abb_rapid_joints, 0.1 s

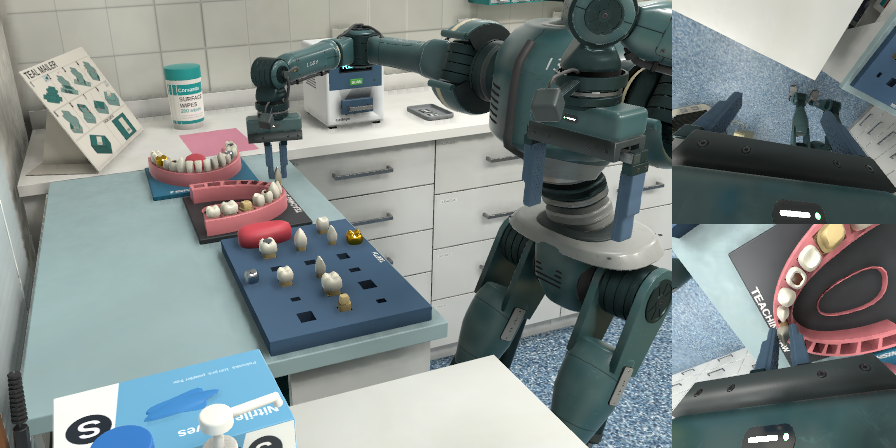R joints 108 84 -110 108 -89 88 -45, 383 -435 85, 0 0 -100, 93 -37 0, 15. L joints 120 67 -95 108 -72 108 -137, 391 329 251, 0 0 -100, 0 -100 0, 110. Torso joints 420. Base. Camera 953 765 530, -47 -79 -40, -85 52 -3
T_ROB_R: MoveAbsJ [107.9,84.1,-109.5,107.7,-88.6,88.0,-44.7], vmax, fine, tool0;
T_ROB_R: g_MoveTo 15.4;
T_ROB_L: MoveAbsJ [120.1,67.4,-95.3,107.8,-71.6,107.7,-137.2], vmax, fine, tool0;
T_ROB_L: g_MoveTo 110.0;
Set_torso [419.6];
Set_base [0.0,0.0,0.0];

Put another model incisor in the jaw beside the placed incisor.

T_ROB_R: MoveAbsJ [105.8,84.0,-110.4,107.6,-89.7,85.0,-44.8], vmax, fine, tool0;
T_ROB_R: g_MoveTo 0.4;
